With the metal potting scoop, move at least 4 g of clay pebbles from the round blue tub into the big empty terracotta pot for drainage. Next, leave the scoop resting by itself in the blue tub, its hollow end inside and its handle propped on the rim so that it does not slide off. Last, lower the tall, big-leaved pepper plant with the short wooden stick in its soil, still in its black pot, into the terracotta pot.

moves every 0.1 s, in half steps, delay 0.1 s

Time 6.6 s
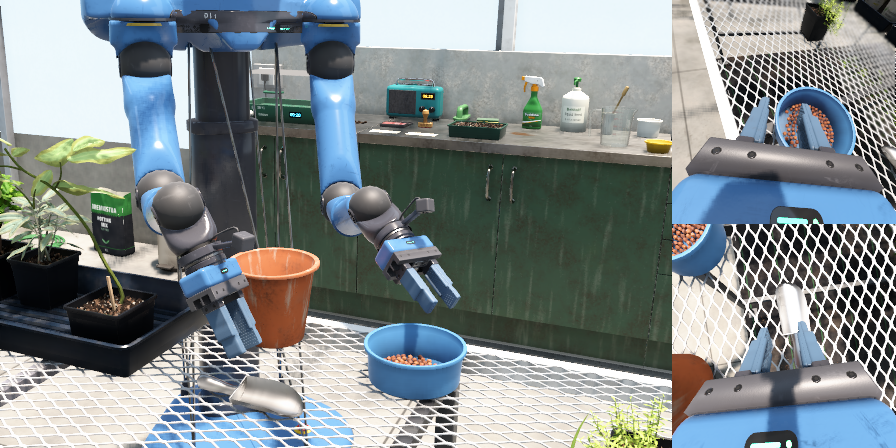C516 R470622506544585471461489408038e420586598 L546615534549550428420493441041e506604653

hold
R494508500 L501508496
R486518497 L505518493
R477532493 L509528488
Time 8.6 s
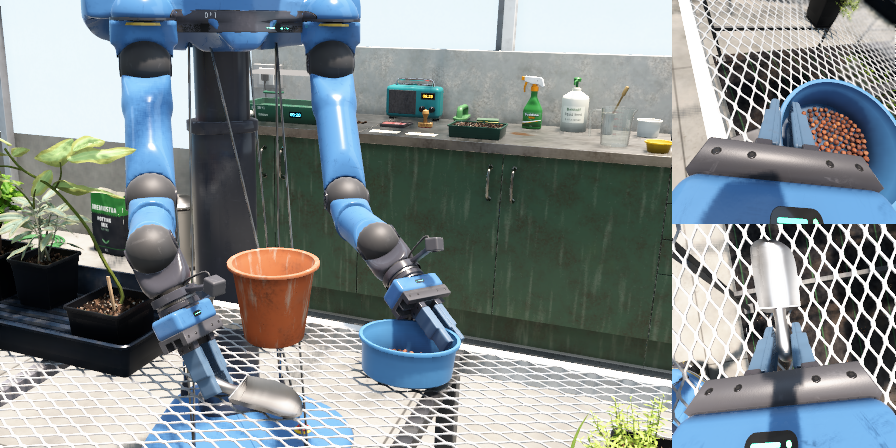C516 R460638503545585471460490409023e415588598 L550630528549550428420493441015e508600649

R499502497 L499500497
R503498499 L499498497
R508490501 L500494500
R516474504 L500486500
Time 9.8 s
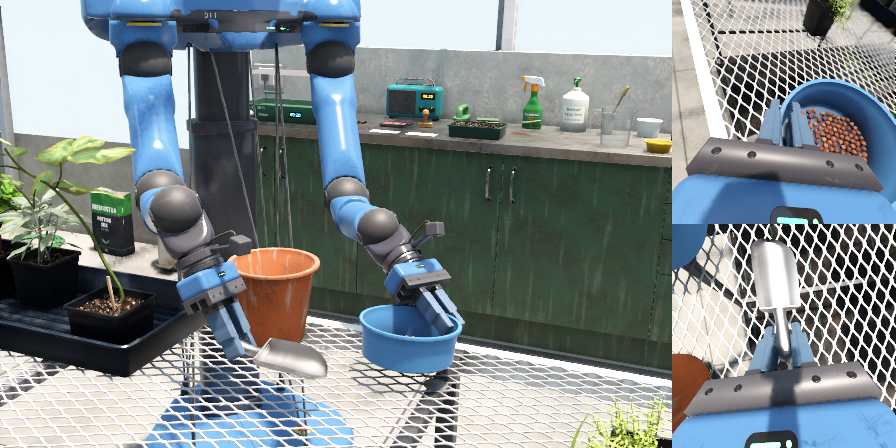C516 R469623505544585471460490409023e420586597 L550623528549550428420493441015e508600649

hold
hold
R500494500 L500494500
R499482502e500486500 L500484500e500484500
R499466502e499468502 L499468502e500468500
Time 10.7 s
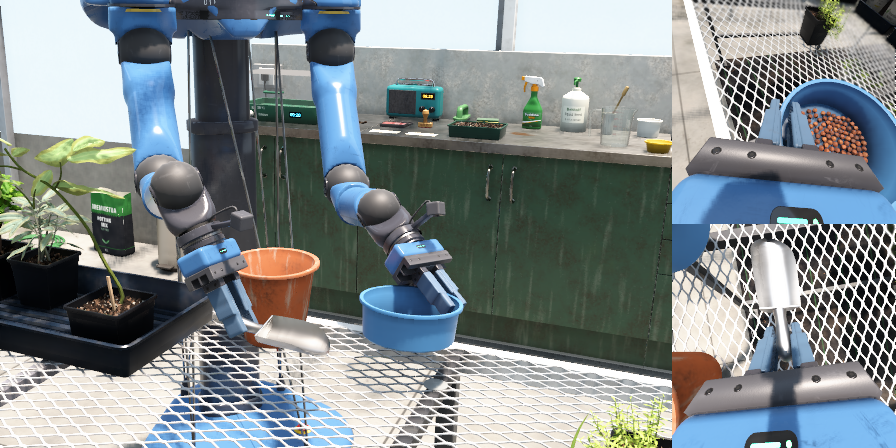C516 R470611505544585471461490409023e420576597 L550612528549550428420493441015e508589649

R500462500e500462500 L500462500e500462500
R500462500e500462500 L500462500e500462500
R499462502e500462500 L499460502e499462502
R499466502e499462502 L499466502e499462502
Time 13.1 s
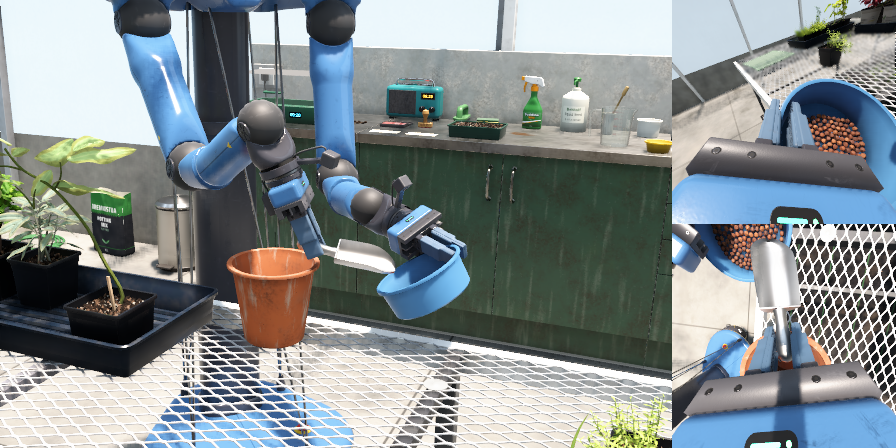C516 R497601557538593501492504400023e433578619 L557603565564512424429545447015e502598690

R520532593508486507500 L505506572501504462500
R512538592506488507500 L504506570501504462500
R505538583506490507500 L502506563500504466500
R499534570507492505500 L501504554501504470500
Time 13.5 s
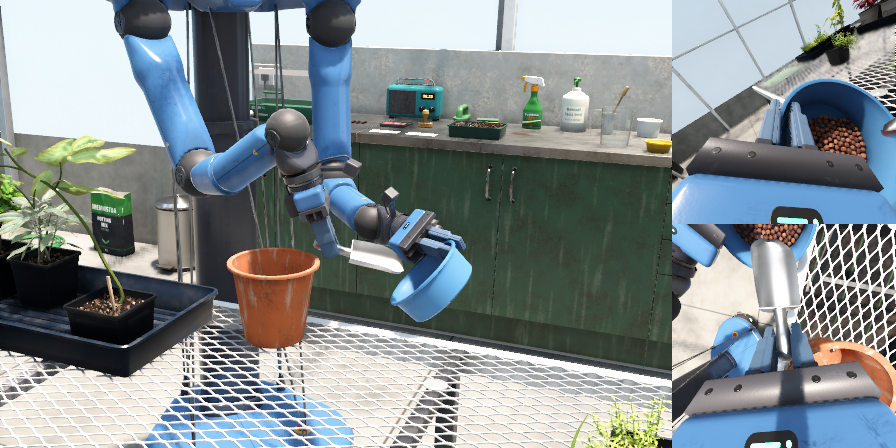C516 R502608578532594509501509400023e433584629 L558605581563495422442564449015e499600705

R497524548503494503500 L500502539501502479500
R496514526501496503500 L499500521500502487500
R500506513502498501500 L499500508
hold
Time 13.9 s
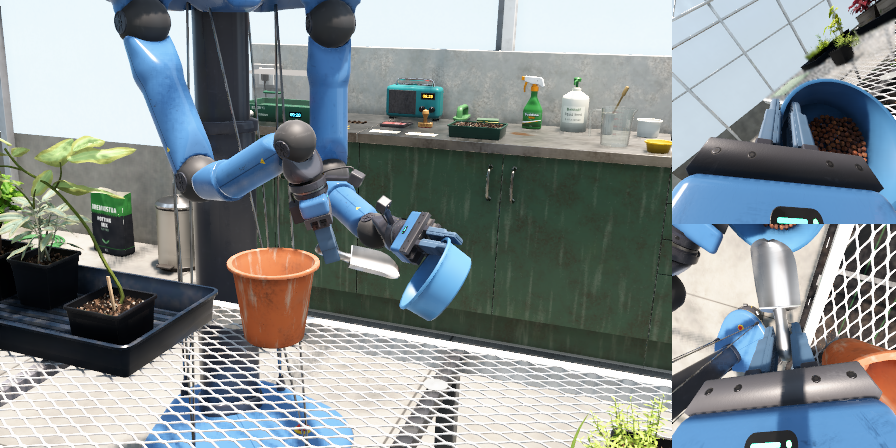C516 R501613587529595512505511401023e432586633 L558606588560487421450571451015e498600709

hold
hold
hold
hold
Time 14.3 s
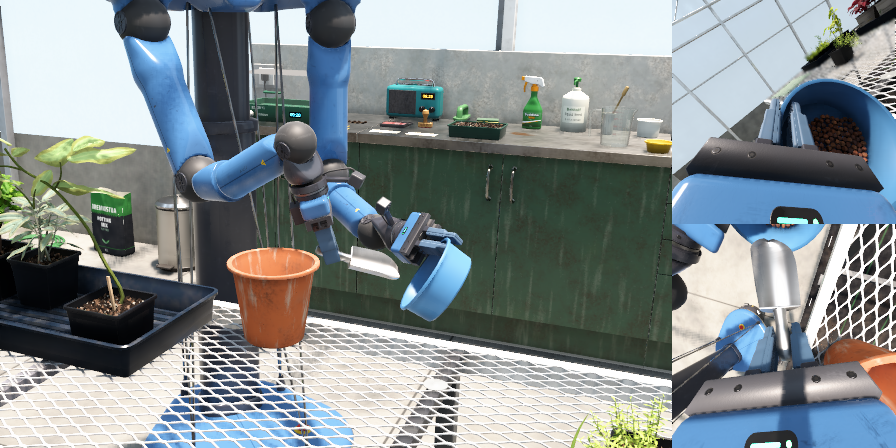C516 R501613587529595513505512401023e432586633 L559606588560487421450571451014e498600709

L499496502
hold
hold
hold
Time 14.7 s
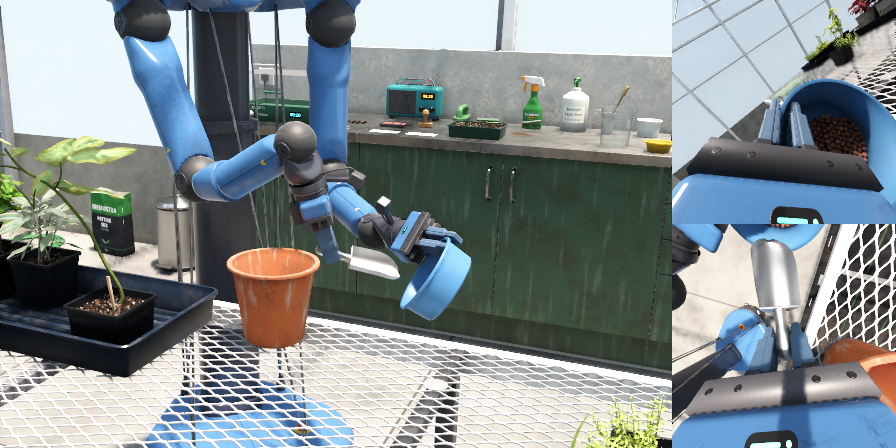C516 R501613587529595512505512401023e432586633 L559606588560487421450571451015e498600709

R509506504506502502500 L497498501500498496500
R521516508513504505500 L493496502500498489500
R528522511519506507500 L491496501499498487500
R532524512521506508500 L491496501497498484500
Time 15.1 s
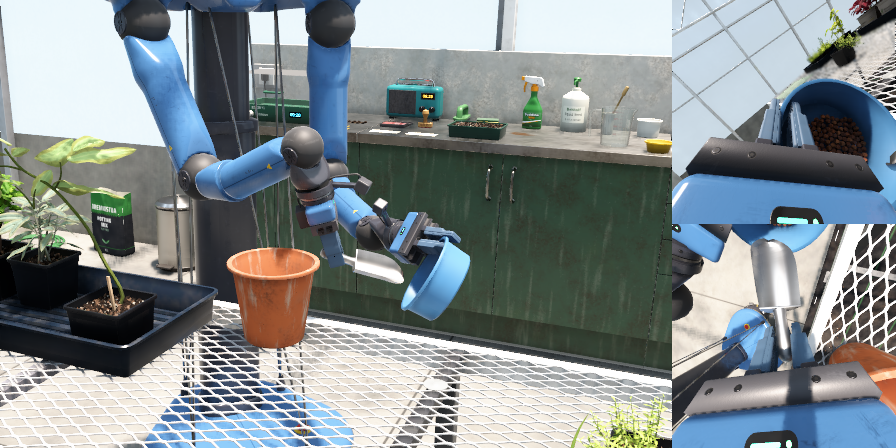C516 R505617588526594520501520402023e435584631 L557606589560483422456574450015e498600709

R534524513519506507500 L489494502497498484500
R534522513517506506500 L489494502497498486500
R535516509516506504500 L491496501497498490500
R537512505512504502500
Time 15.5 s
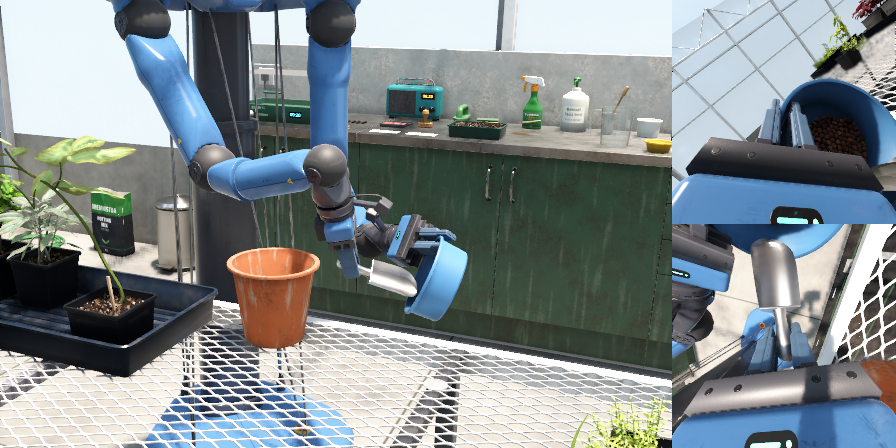C516 R513622591522592532496534406023e442578626 L555605589559475423464577447015e498600708

R539510504508504501500 L498498499499500497500
R537510503507504503500
R525510497510504502500 L499498502501500498500
R511508487511504500500
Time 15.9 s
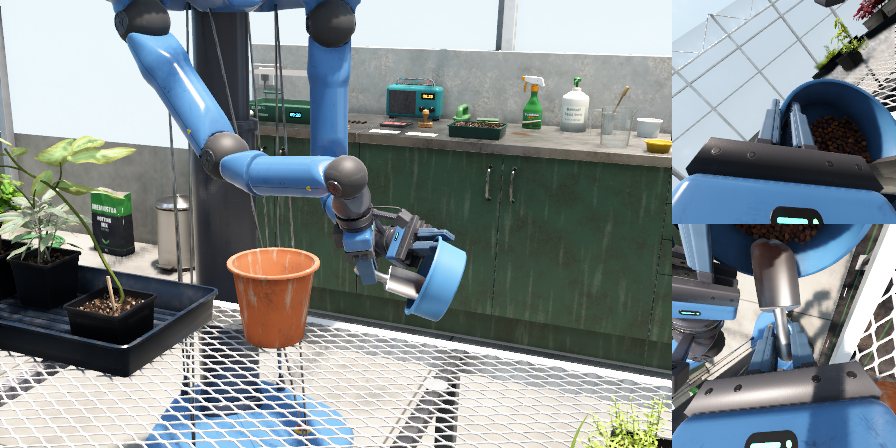C516 R520625591521590538493541409023e448570622 L555605589558474423466578447015e498600708

R501506479511504500500
R498504476511504500500
R497500473
R497496473
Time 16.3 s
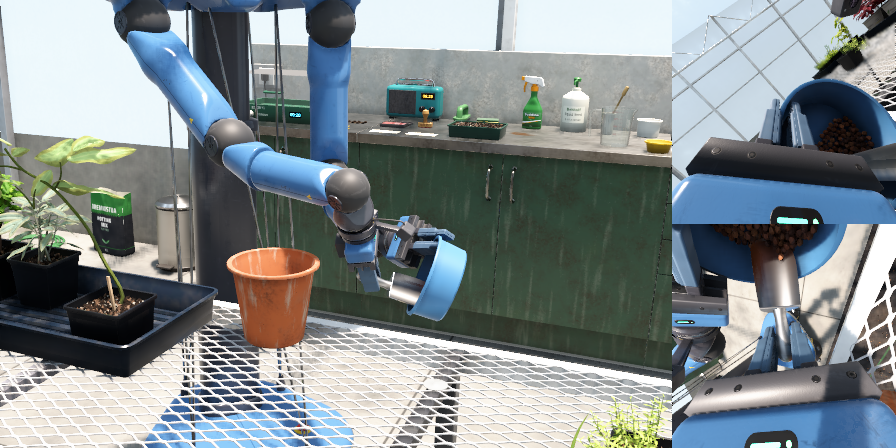C516 R520626586522587544491547412023e451563616 L555605589558474423466578447014e498600708

R501492475494500500500
R503488475487498500500
R503484475484494498500
R504482478479492499500
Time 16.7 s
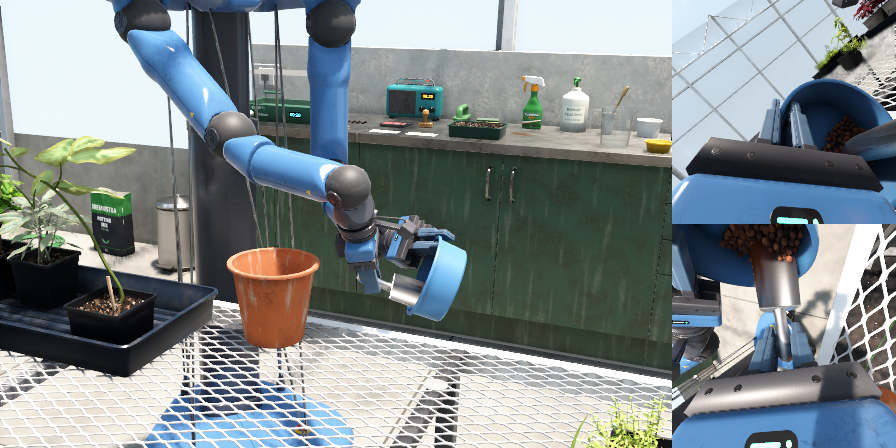C516 R520623580522590538493540409023e452561614 L555605589558474423466578447014e498600708

R507478481468490499500 L500500500499500502500
R508476486460488498500 L502500501500500504500
R507478494463488497500
R506478502469490492500 L502500501500500504500
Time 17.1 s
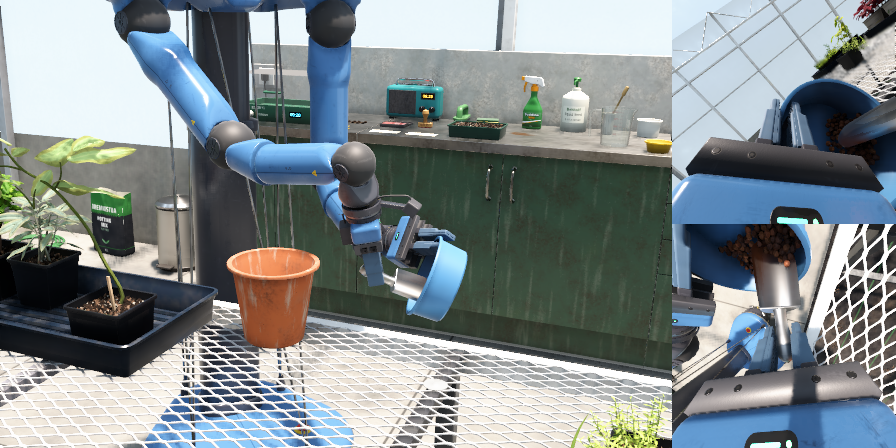C516 R522619577520597515501515401023e450568621 L555605589559475423464577448014e498600708

R505480510475492488500 L504500501500500506500
R503484514480494486500 L504498500500500506500
R497492514486498480500 L504500500501500509500
R488502515493502474500 L504500500501500509500
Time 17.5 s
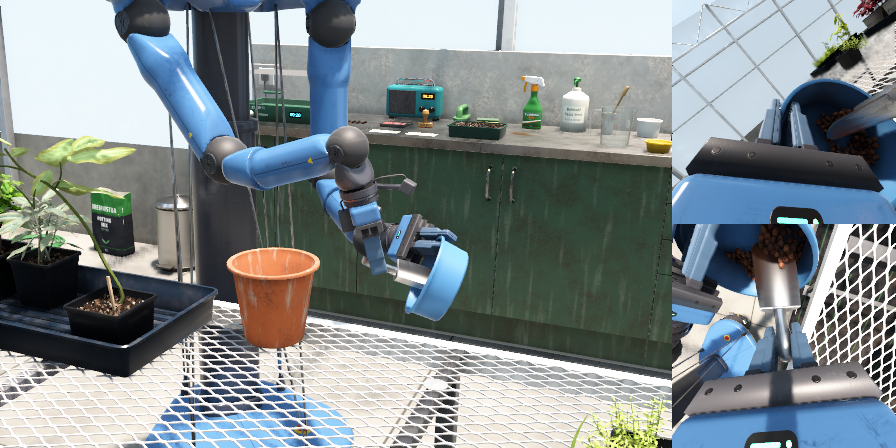C516 R522616579530595500506498400023e445578629 L556605589560479423460575448014e498600709

R480514514498504465500 L504502500501500509500
R475520514500506460500 L506502500500500511500
R475520514501506458500 L508502501501500513500
R477514515500506460500 L508504501503500516500
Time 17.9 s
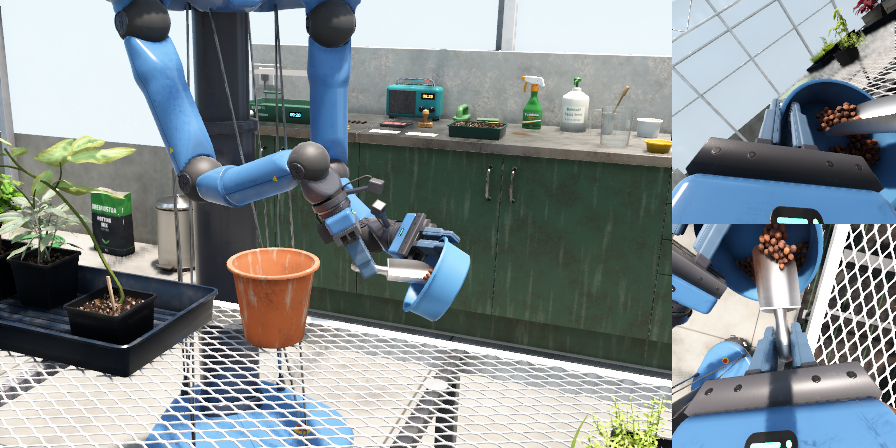C516 R518619583556583497501496400023e429590638 L558606589562485423454572449014e498600709

R484506515499508463500 L511506500502500522500
R492498516496510466500 L515510499503500527500
R494492517492510469500 L515510499502500529500
R494492517492510469500 L515510499502500529500
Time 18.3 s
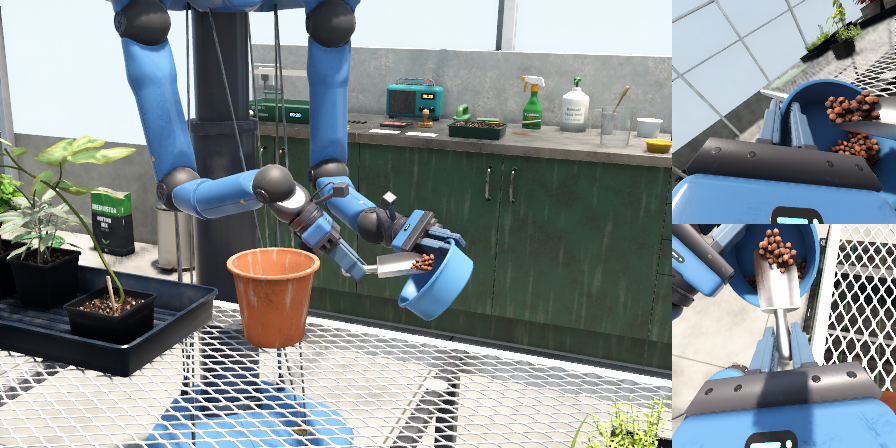C516 R515620586575566490493493400023e417596648 L561608588563498423441564450014e498600709

R494492517493510467500 L515510499504500529500
R494492517495508468500 L513510499504500529500
R492492514495508473500 L511508498503500527500
R494492511495508479500 L510508497503500520500
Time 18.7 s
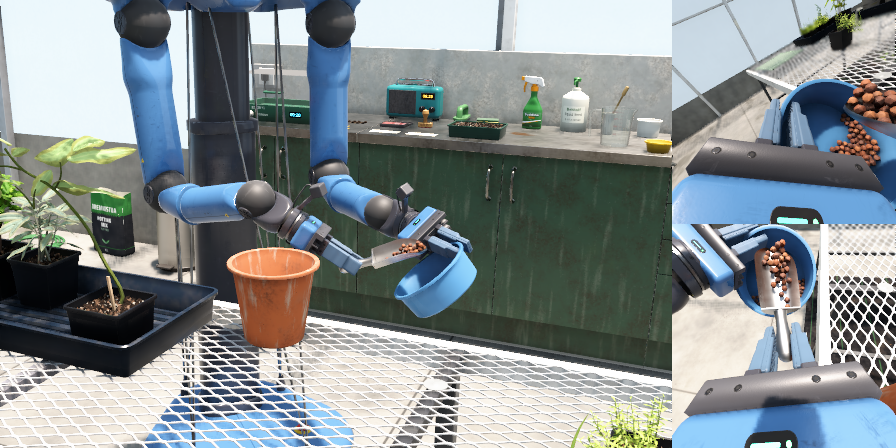C516 R514618589586547482484491402023e408599658 L564610588562513423429551452014e498600708

R497496507496504488500 L504506500502500511500
R499498502
L500500500499500502500
hold
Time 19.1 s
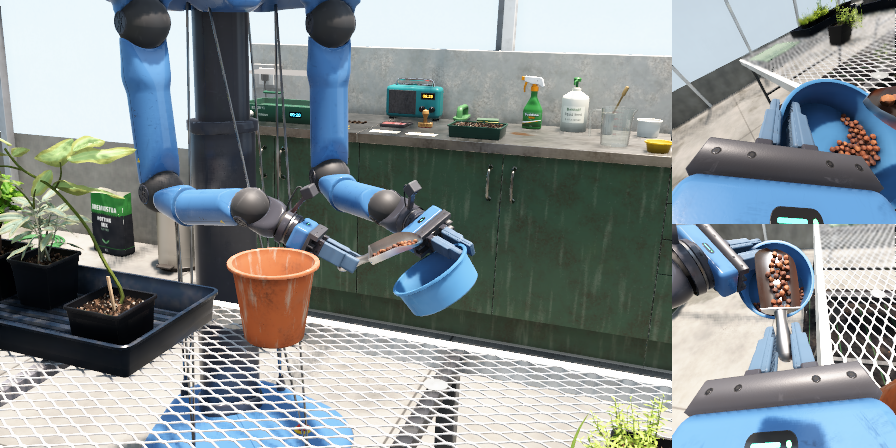C516 R513618590588542479482490402023e406599660 L565611588561517423426548453014e499600707

hold
hold
L499498502
hold
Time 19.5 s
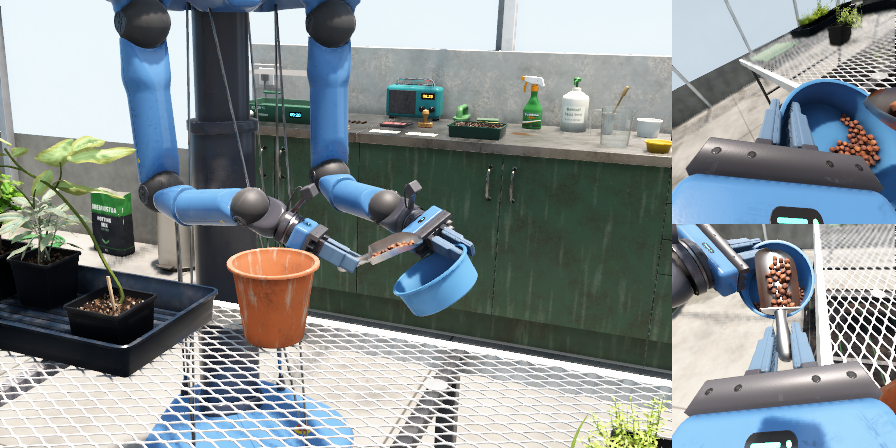C516 R513618590588542479482490402023e406599660 L565611588561517423426548453014e499600707

hold
hold
hold
R492490499502500501500 L496500494499498502500
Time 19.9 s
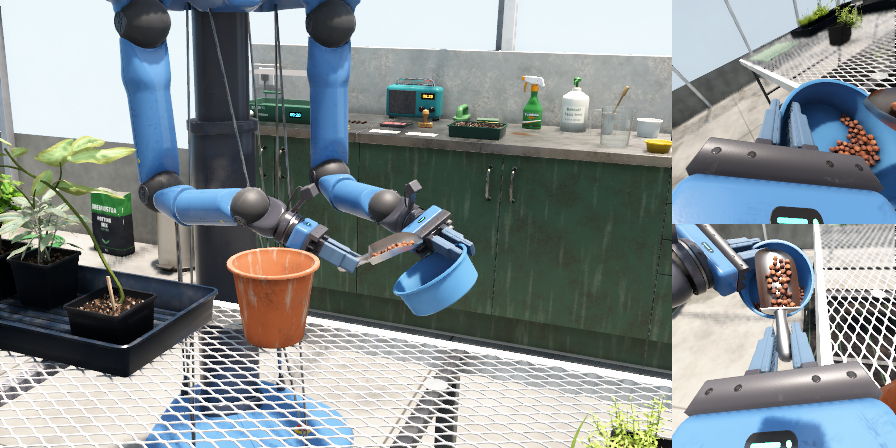C516 R513618590588542479482490402023e406599660 L565611588561517423426548453014e499600707

R480482497501500503500 L491502484500498506500
R464470493500498504500 L487504472498496512500
R451460488500498506500 L483506461498494516500
R444458483501500509500 L481508454500492517500
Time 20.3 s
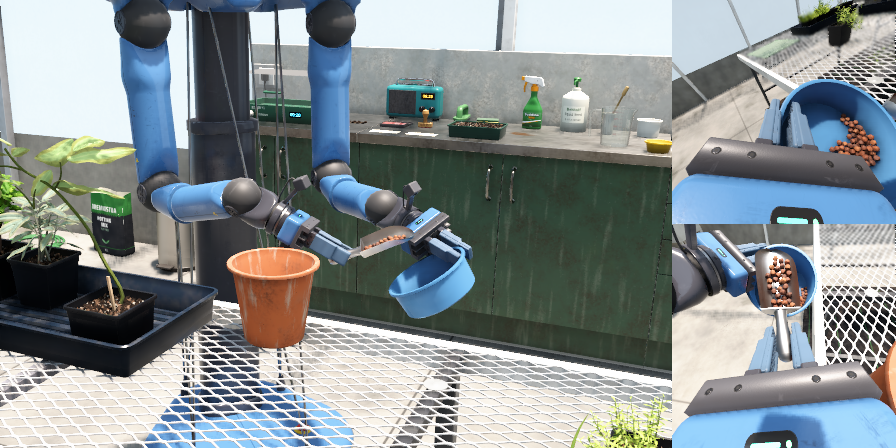C516 R506611589587546480483490402023e404599660 L562612582562522425424541450014e500600702

R442460478500500511500 L480510450499494519500
R440460473500500511500 L480512450499494521500
R439462469501500509500 L482512451499494521500
R438468466501500509500 L482512451499492519500
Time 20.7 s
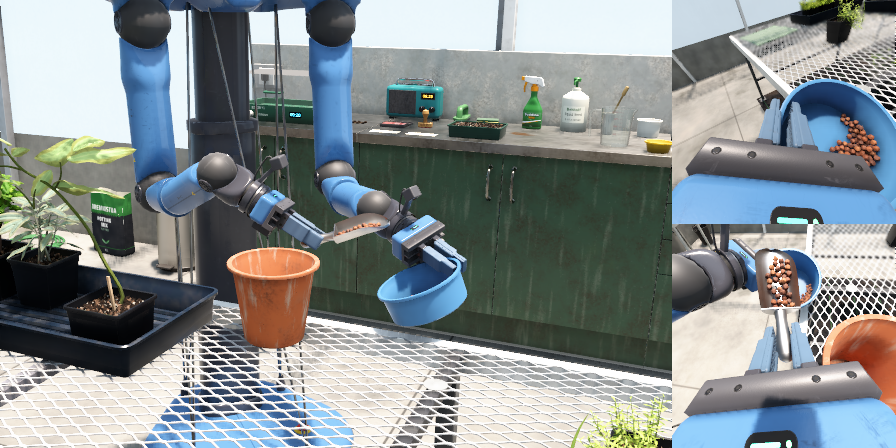C516 R493603583583552481484490402023e404599659 L558614571562530428422530445014e502598691

R435472463500498511500 L481514448499492519500
R436476461498498510500 L479514447499494519500
R436480461498500510500 L479512447499494519500
R438484461501500509500 L481510448499494519500
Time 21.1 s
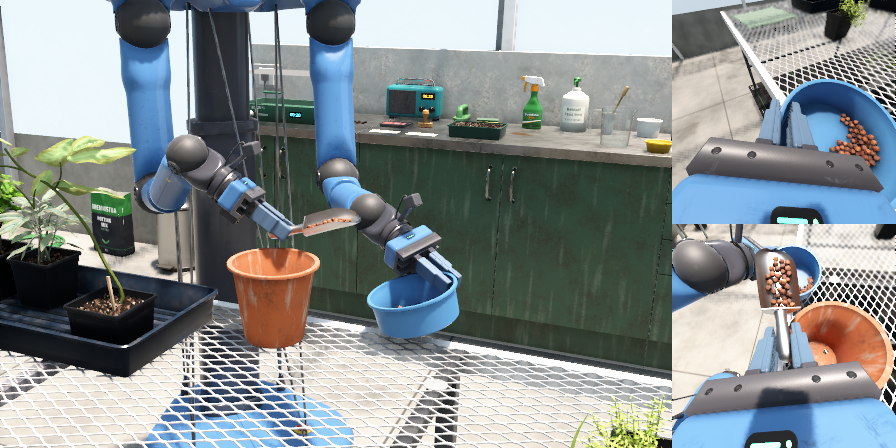C516 R478598575579559481486488402023e405598653 L553618559561539431422519441014e504595679

R438488460501500509500 L479512449499494519500
R437492457499500508500 L479512449499494519500
R436498459498500510500 L477510448501494520500
R438500461498500512500 L476508450501496520500
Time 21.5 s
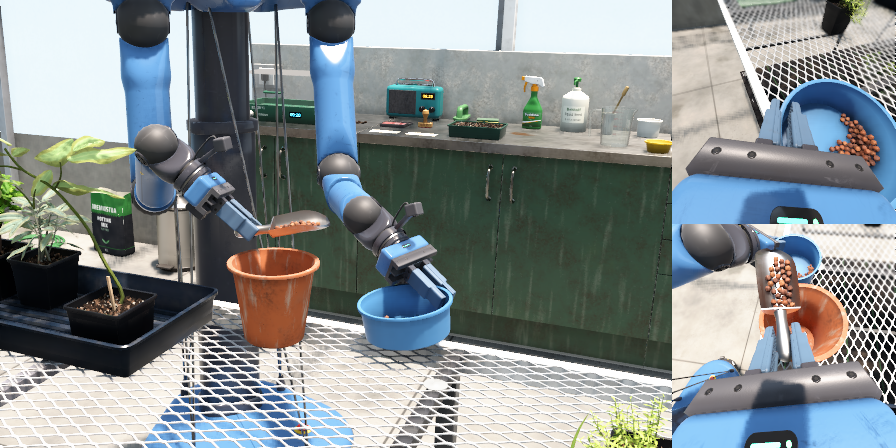C516 R464597566574564482487487402023e404597646 L549620548559548434423508437014e504589666

R443498464496500518500 L476508455500496517500
R454492474492500533500 L483506466500496511500
R470484484484498547500 L491502479500498506500
R486478492473494556500
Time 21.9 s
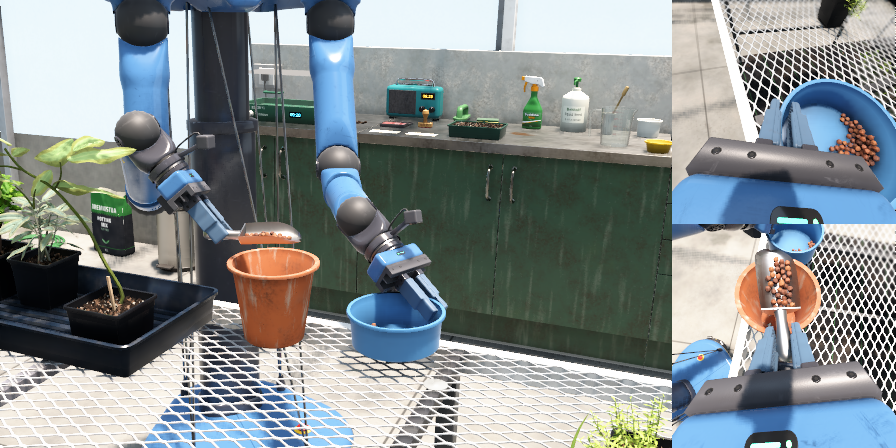C516 R454595560557579477492478403023e405595638 L545622540556553436424502435014e504584657

R497474497462490556500 L500498500
R505472498454484555500 L501498503499500502500
R508472495450480554500 L499498502
R509474493448474547500
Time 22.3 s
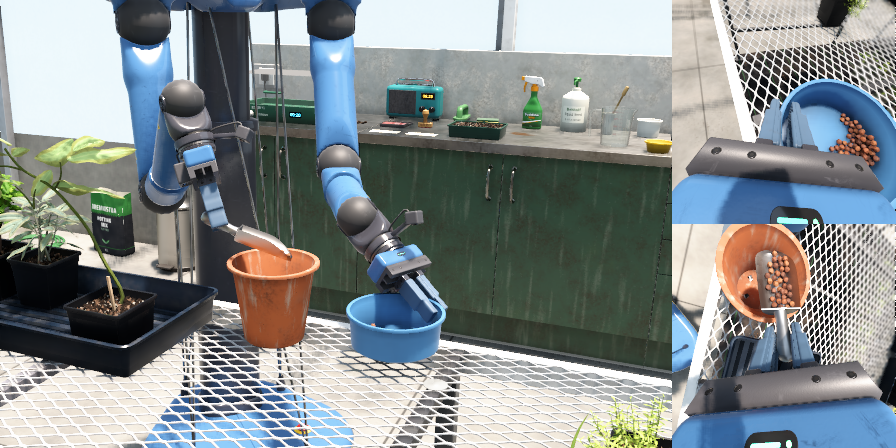C516 R454590559524586454518450415023e413594638 L545622540555553436424501435014e504584657

R511478493448470540500
R511484493447464533500
R513488494446458529500
R514490497448454525500
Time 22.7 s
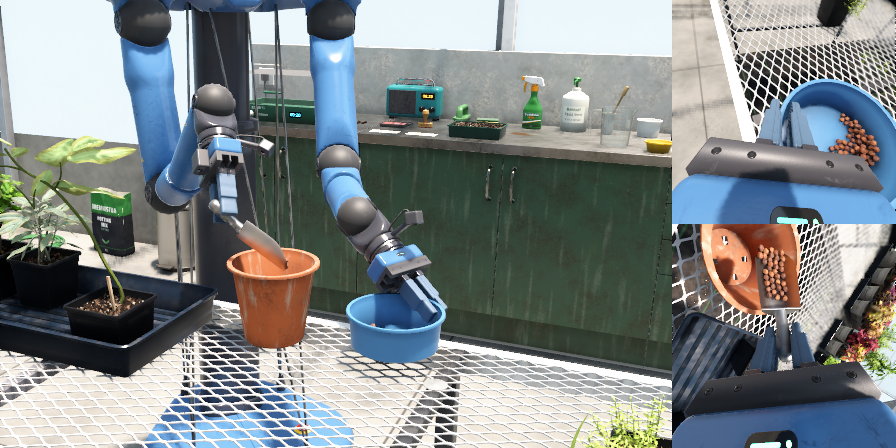C516 R457586557518568429554433449023e411597650 L545622540555553436424501435014e504584657

R514490497447454523500
R512490496446452518500
R511492498448450513500
R508494501453452506500
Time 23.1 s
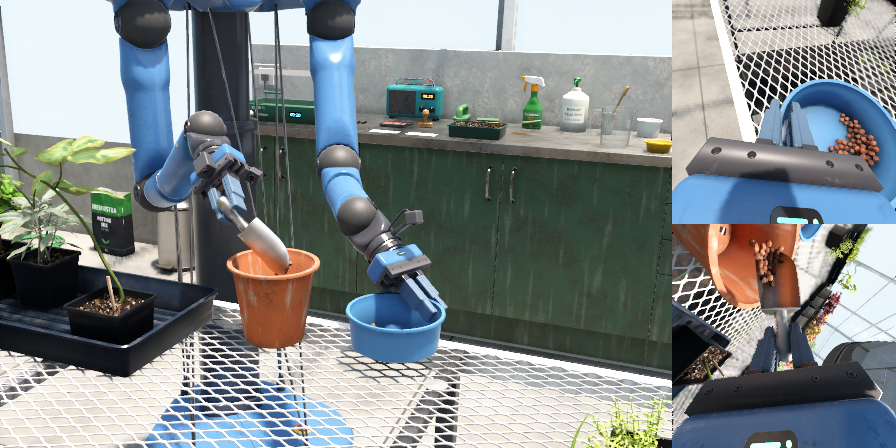C516 R460585557539541417574432501023e400600664 L545622540555553436424501435014e504584657

R504496501457454501500
R502496501460458500500
R500496500463462501500
R502496501465464502500
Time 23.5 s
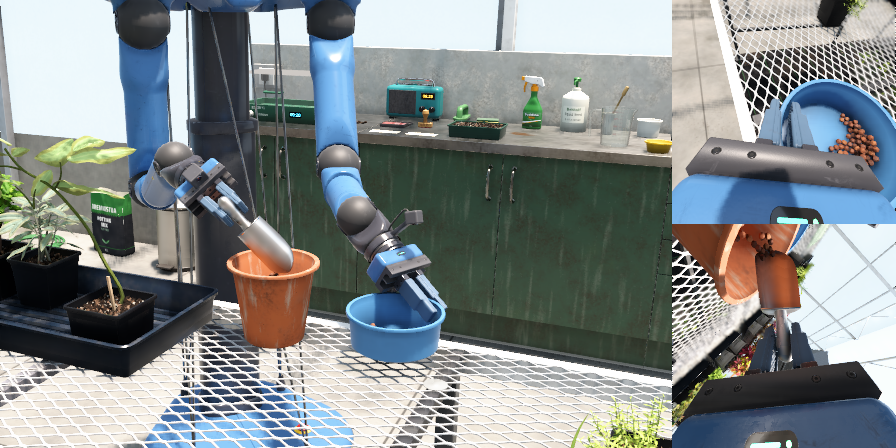C516 R460584557564518425567440543023e397600672 L545622540555553436424501435014e504584657

R502496501465466502500
R502496501472472500500
R501494503480480501500
R501494503487488500500
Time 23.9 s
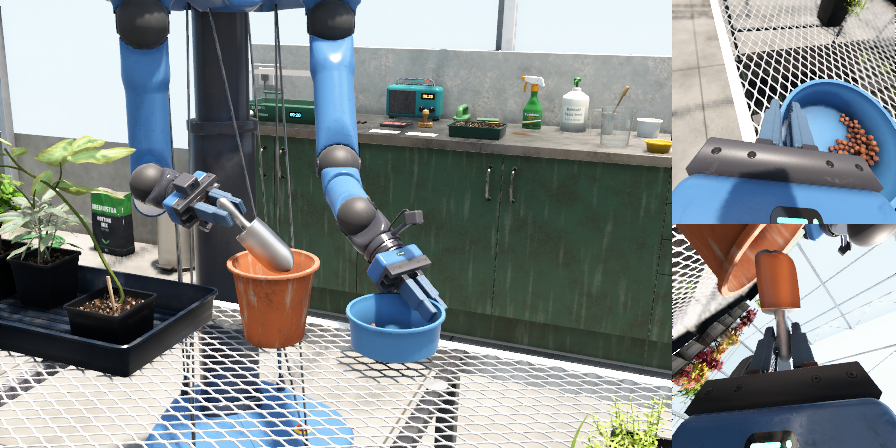C516 R461584557578505438557453567023e398600669 L545622540555553436424501435014e504584657

hold
hold
hold
hold
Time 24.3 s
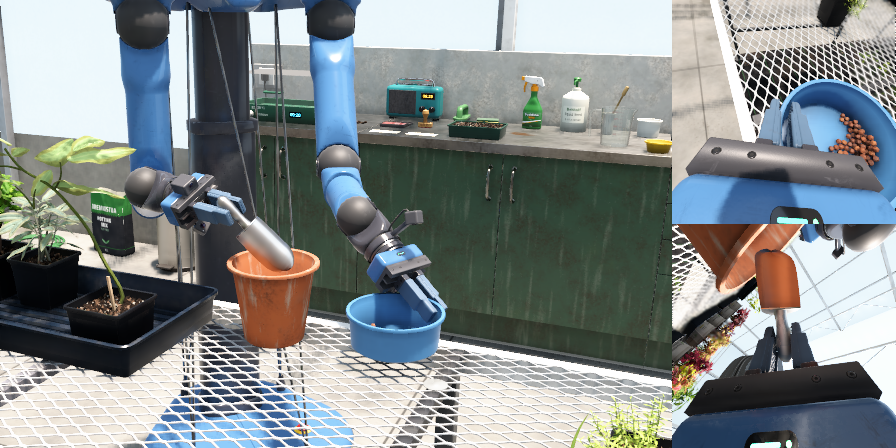C516 R461583557579503439555454570023e398600669 L545622540555553436424501435014e504584657

hold
R501498503
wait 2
R500498500500500500500
R500494500504504501500
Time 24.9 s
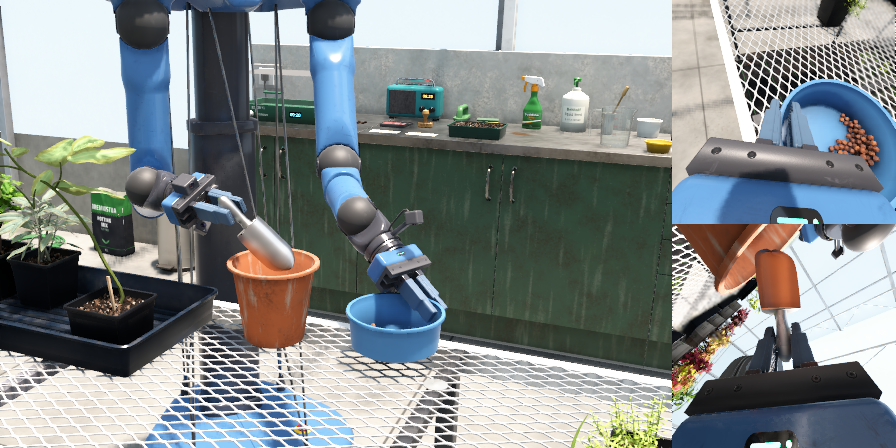C516 R461583557579503439555454570023e398600669 L545622540555553436424501435014e504584657

R498488499511510500500
R497480501520520499500
R499474502526528499500
R500472500530534499500
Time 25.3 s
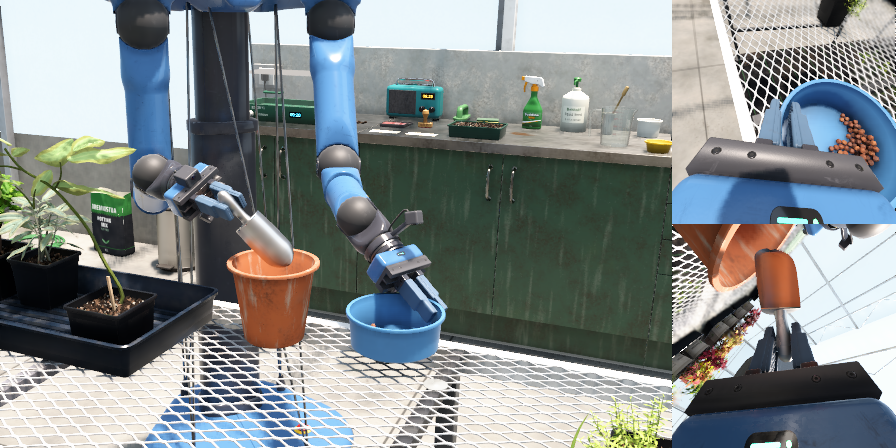C516 R461580557570512430564446554023e398600670 L545622540555553436424501435014e504584657

R504474495534536496500
R515486484540536491500
R528502472547538490500
R544516463554542486500
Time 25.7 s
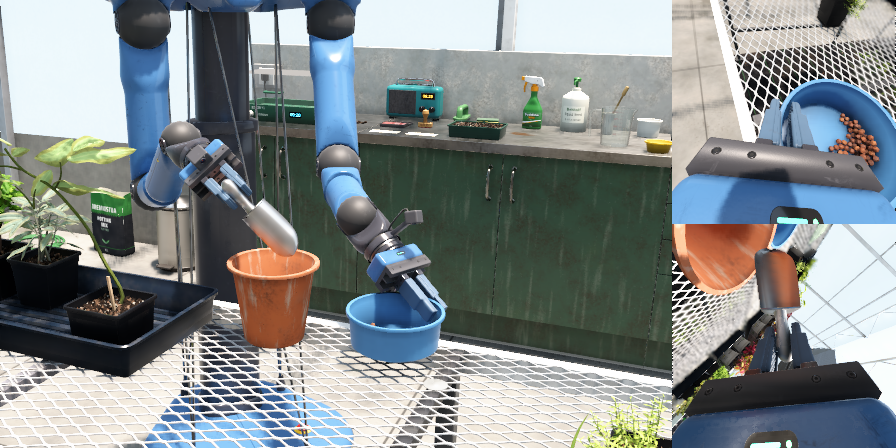C516 R464577554550532420571431517023e402600661 L545622540555553436424501435014e504584657

R554526458558542483500
R559530458560542482500
R560530461563542481500
R563530464565542482500 L500498500
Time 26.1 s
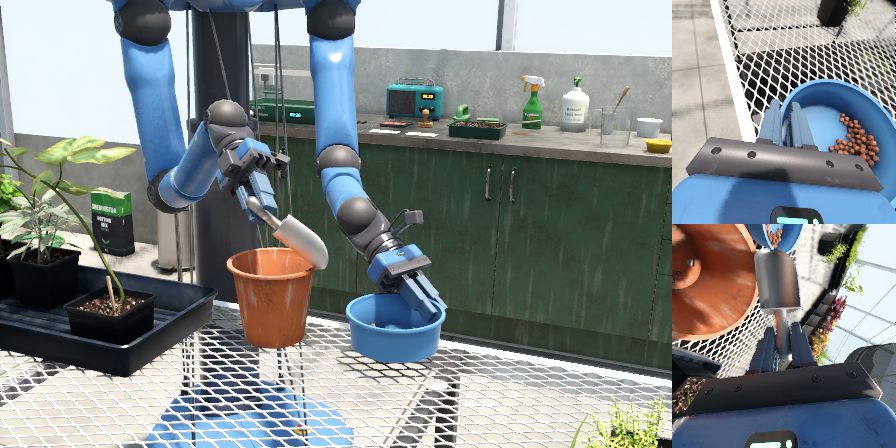C516 R477584544532562428557427462023e419593639 L545622540555553436424501435014e504584657

R564532466564540484500
R566532473564540484500
R566530478564540484500 L500500500
R565530482561536485500
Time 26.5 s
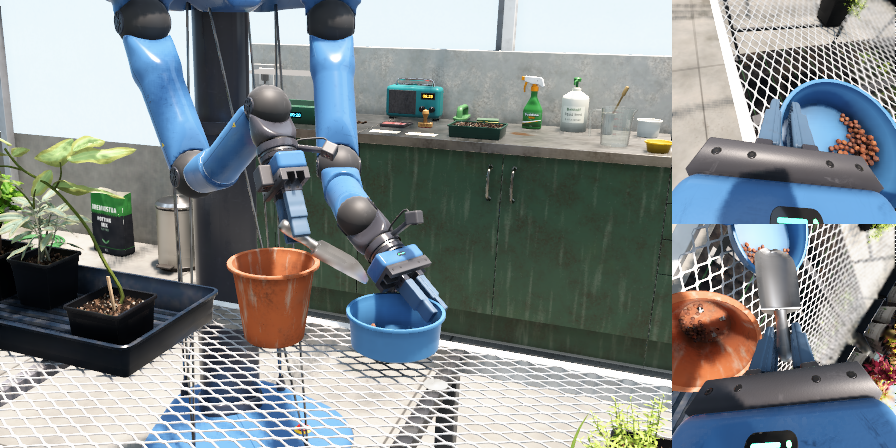C516 R491591537523587457530452418022e435577619 L545622540555553436424501435014e504584657

R561530485557532485500
R557534491547528490500 L500498500
R552540494536522494500
R541546498522514500500
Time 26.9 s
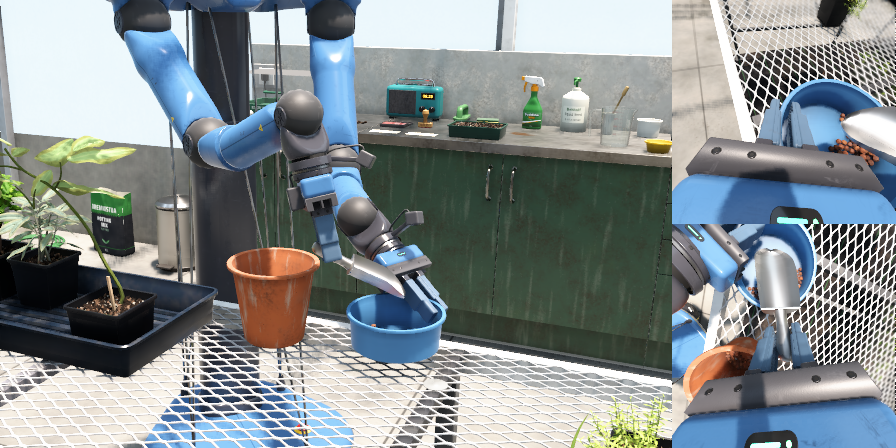C516 R504599534523596486508484402022e444559606 L545622540555553436424501435014e504584657

R530550501509506504500
R521550501500500504500
R515542501
R509534499500500500500
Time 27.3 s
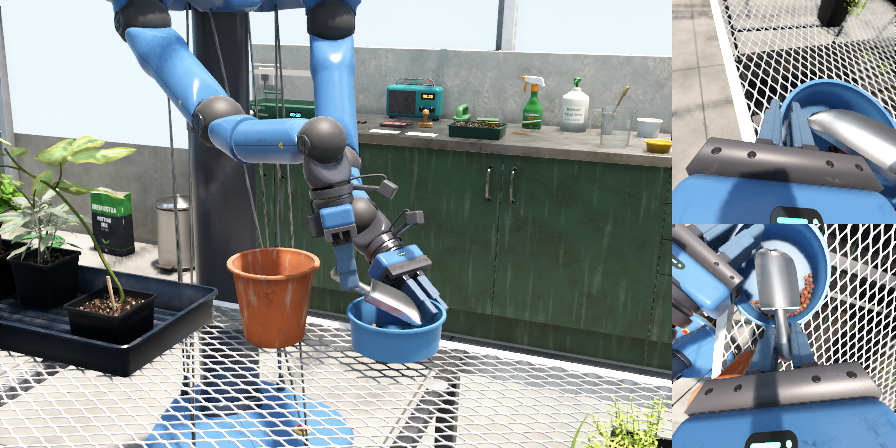C516 R509609534520597490506488401022e448552604 L545622540555553436424501435014e504584657

R504528500500500500500
R504518500
R504514501
hold
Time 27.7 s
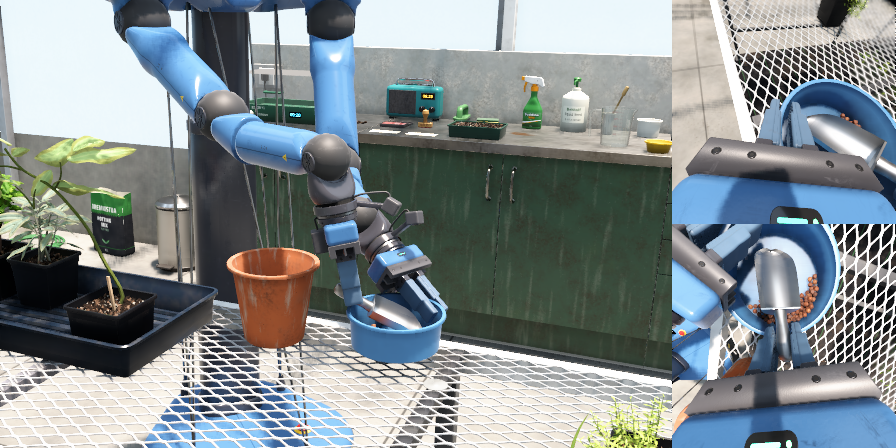C516 R510614534519598490506488401023e449549603 L545622540555553436424501435014e504584657

hold
hold
R499500502500500500520
hold
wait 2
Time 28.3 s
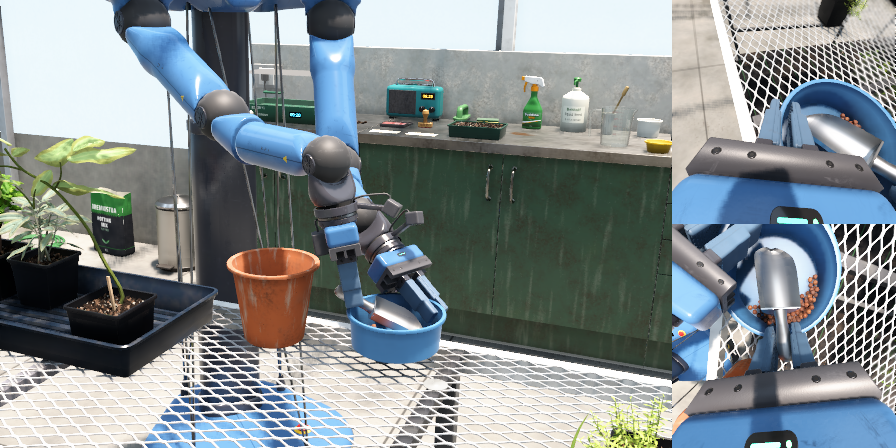C516 R510615534520597490506488401022e449549603 L545622540555553436424501435014e504584657

hold
hold
R498498499
R497492501
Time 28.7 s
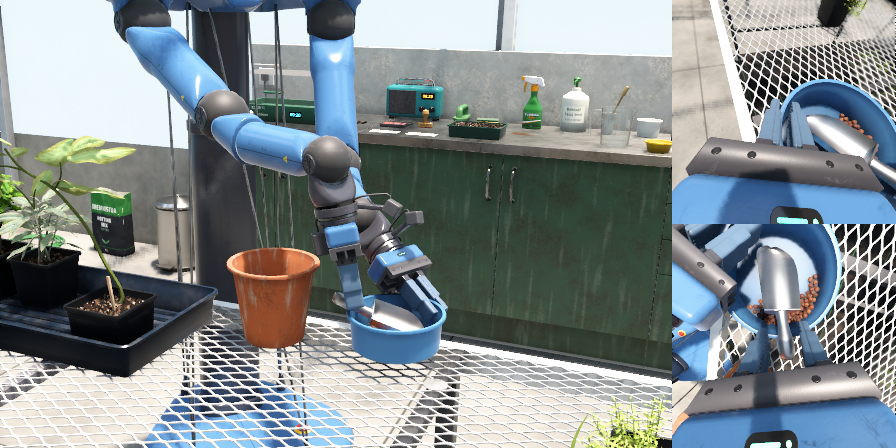C516 R510615534520598490506488401042e449549603 L545622540555553436424501435014e504584657

R497484503
R494472504
R490456505
R490442505
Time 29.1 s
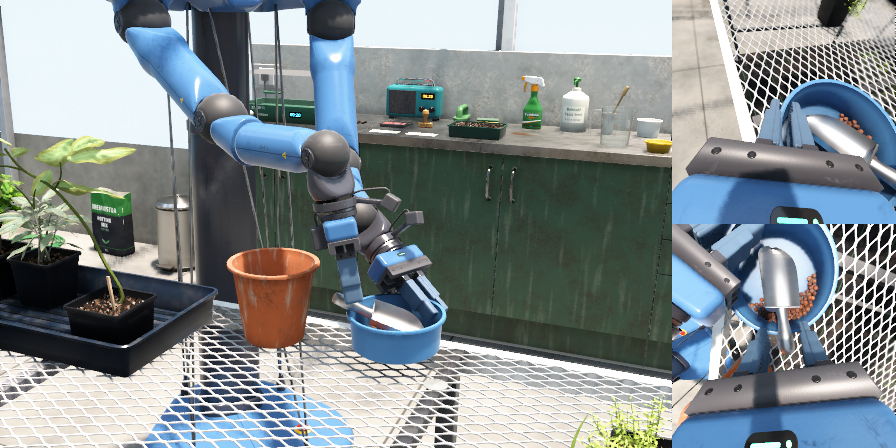C516 R509610535520597490506488401042e448553604 L545622540555553436424501435014e504584657

R489434507
R490440505
R492456505
R495474502
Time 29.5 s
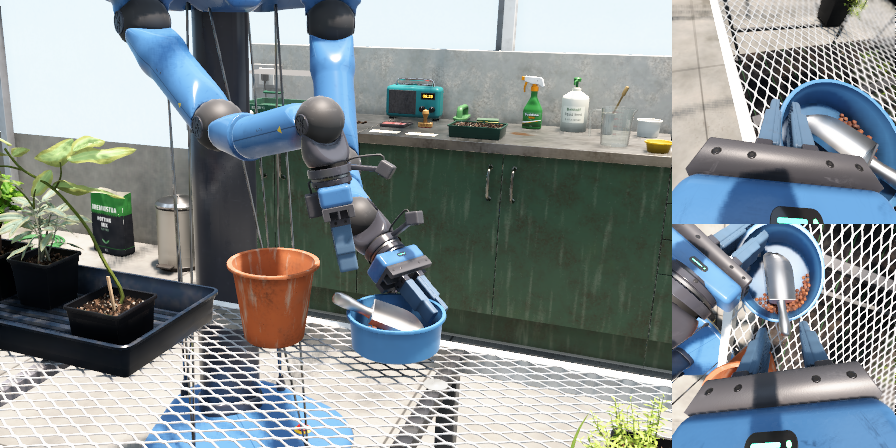C516 R507597536520597489506488401042e447554604 L545622540555553436424501435014e504584657

R497490501
hold
hold
R492500503498502499500 L502500494
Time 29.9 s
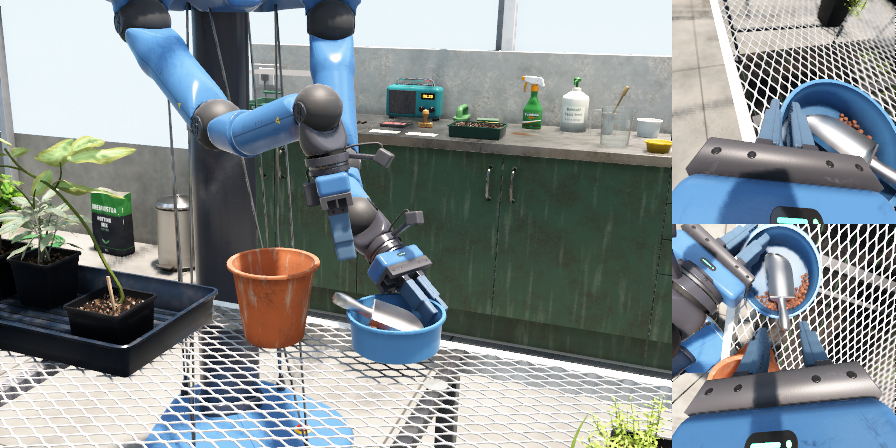C516 R506595536520598490506488401042e447554604 L545622540555553436424501435014e504584657

R480500507496502499497 L508502484
R463502514496504500500 L515506471497498501500
R446502518493508502500 L519508460497496501500
R433502524490510503500 L519510456
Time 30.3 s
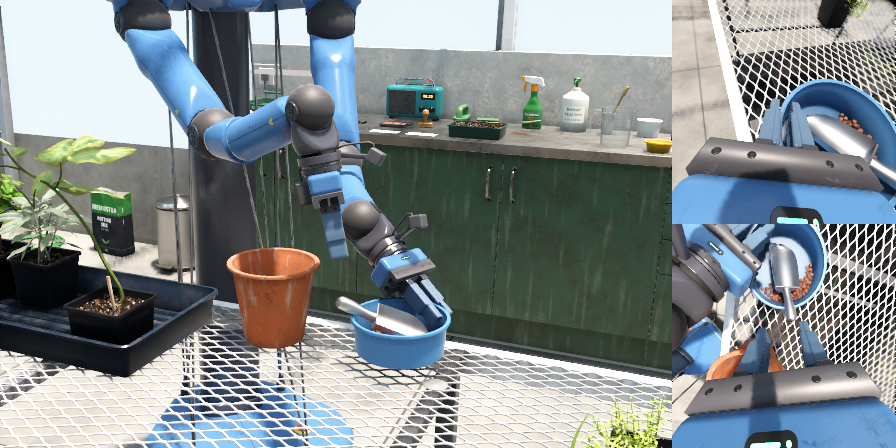C516 R501595538520597486503485401042e442563609 L547623535556553436425500434014e505578649

R428504526489510502497 L518510458500498500500
R426504527489510502500 L513512471
R425502529490512503500 L508514484
R423502529490512503500 L504516495
